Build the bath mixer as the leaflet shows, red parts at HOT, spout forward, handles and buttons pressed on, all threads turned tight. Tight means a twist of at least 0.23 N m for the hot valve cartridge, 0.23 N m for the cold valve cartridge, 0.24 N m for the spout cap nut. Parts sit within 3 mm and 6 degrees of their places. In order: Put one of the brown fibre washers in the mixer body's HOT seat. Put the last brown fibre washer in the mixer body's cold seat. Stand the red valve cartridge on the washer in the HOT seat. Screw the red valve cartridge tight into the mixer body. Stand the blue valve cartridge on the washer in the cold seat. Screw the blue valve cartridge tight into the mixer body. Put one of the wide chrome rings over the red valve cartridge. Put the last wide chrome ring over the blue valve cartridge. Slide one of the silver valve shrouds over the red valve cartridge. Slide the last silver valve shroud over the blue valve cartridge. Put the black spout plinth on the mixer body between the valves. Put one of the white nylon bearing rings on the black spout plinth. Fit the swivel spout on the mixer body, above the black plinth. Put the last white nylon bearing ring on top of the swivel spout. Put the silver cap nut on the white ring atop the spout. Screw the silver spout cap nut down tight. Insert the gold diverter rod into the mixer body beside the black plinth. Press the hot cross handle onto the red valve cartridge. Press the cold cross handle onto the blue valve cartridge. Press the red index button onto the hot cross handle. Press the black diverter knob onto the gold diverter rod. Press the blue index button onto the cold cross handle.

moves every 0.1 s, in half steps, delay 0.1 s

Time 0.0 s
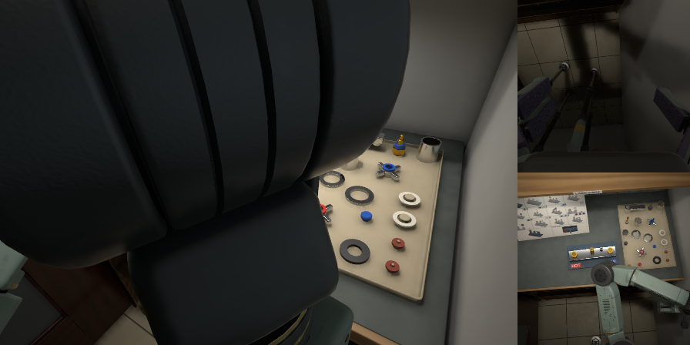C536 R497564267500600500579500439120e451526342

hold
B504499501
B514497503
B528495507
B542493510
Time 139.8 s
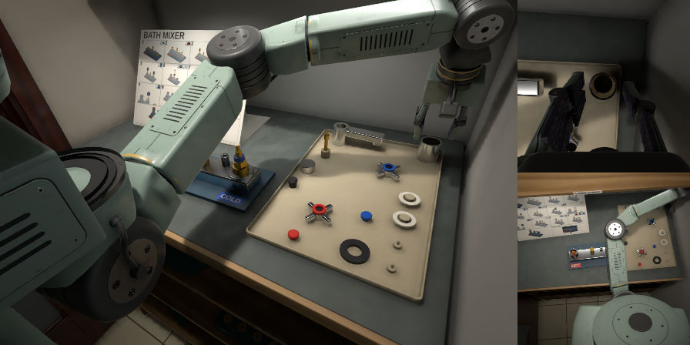C536 R589578388517593532588500453049e490532378

R500536503
R500538500
R498526501
R500512500
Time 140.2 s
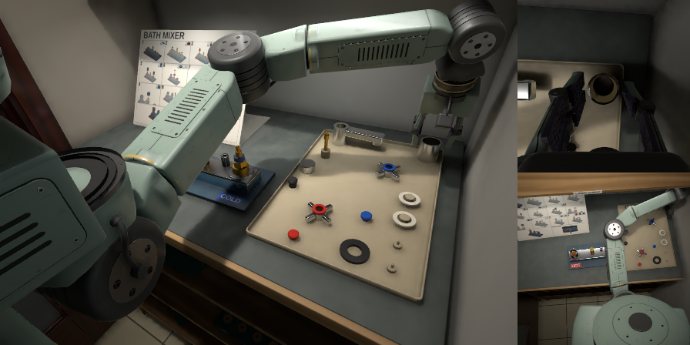C536 R589585389517593532588500453049e489535379

hold
R500502500
R500500500500500500485
hold
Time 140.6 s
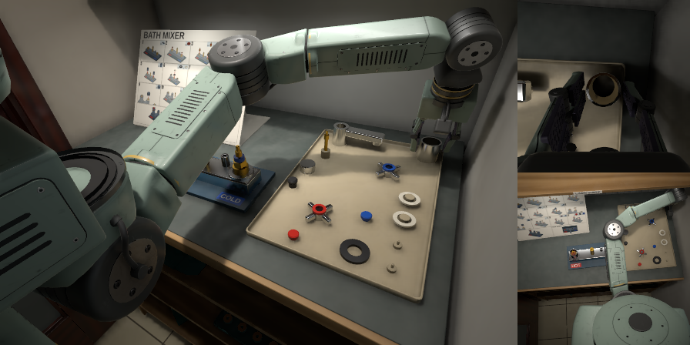C536 R589586389517593532588500453049e489536379

hold
R500500500
hold
hold
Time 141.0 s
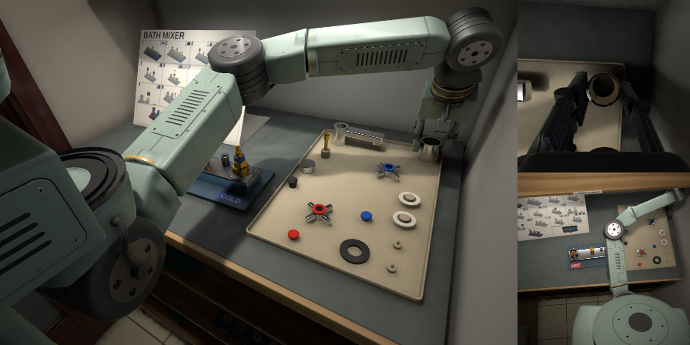C536 R589586389517593532588500453041e489536379

R500500500500500500493
R500500500500500500504
hold
hold
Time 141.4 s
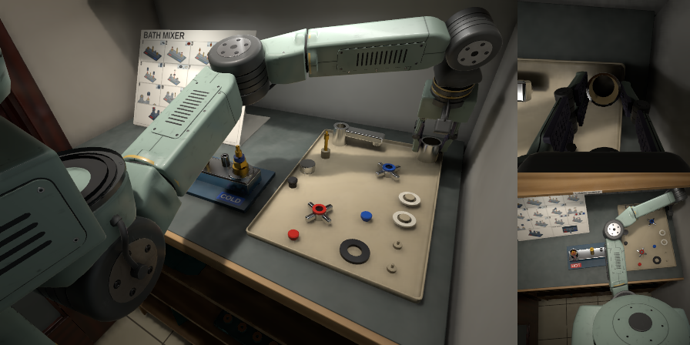C536 R589586389517593532588500453041e489536379

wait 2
R500486500
R498470501
R492462499
R483468497
R467482495
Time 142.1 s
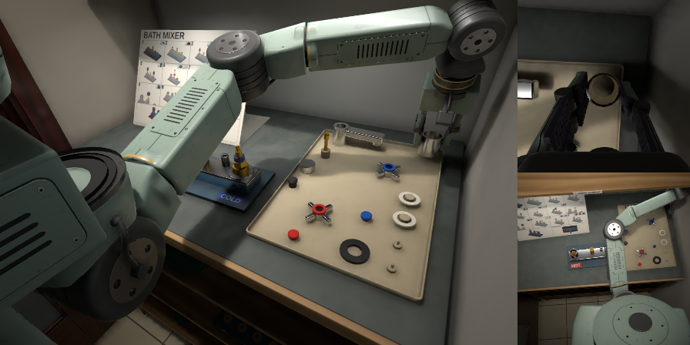C536 R588580389517593532588500453041e488532379

R447494491
R426498489
R409496487e415496526
R398488485
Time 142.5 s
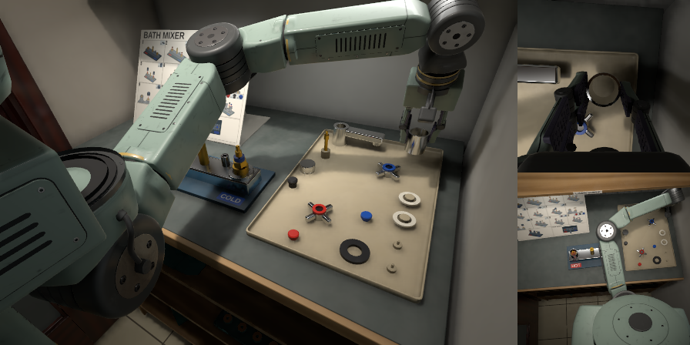C536 R576579387518593532588500453041e474530383

R398478485
R403460486
R406448486
R412442487
